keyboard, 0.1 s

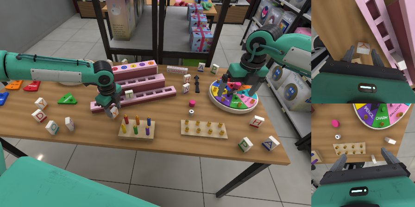R 308 406 422, 0 100 0, 100 0 2, 110. L -192 539 446, -1 100 0, 47 0 88, 54. Base. Camera 1391, 0 74 67, 100 0 0

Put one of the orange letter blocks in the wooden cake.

L> x23
